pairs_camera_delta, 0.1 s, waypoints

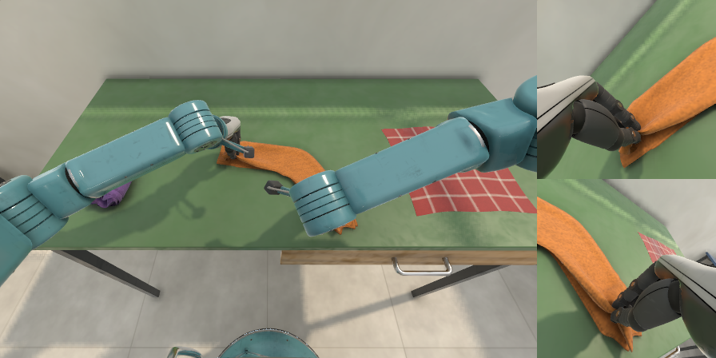R 136 60 515, 5 54 84, 66 -65 37, 0, tips 16 36 125, 22 48 125, 8 48 126. L -88 -70 607, 1 52 86, -13 85 -51, 0, tips 14 -38 125, 21 -48 125, 3 -48 125. Base. Head 0 54. Camera 1285, 0 -58 -81

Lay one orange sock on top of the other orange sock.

R: position x=-3 y=+10 z=+0 rotation rx=+0.2 ry=+0.2 rz=+0.0 grip=+1 thumb thumb_x=+2 thumb_y=+29 thumb_z=-13 index index_x=-3 index_y=-17 index_z=-9 middle middle_x=-3 middle_y=-10 middle_z=-5 | L: position x=-3 y=+10 z=+0 rotation rx=+0.2 ry=+0.0 rz=+0.0 thumb thumb_x=+4 thumb_y=-29 thumb_z=-14 index index_x=-3 index_y=+19 index_z=-9 middle middle_x=+2 middle_y=+9 middle_z=-5 | base forward=+0 left=+0 turn_left=+0.0 | head pan=-0.4 tilt=-0.1
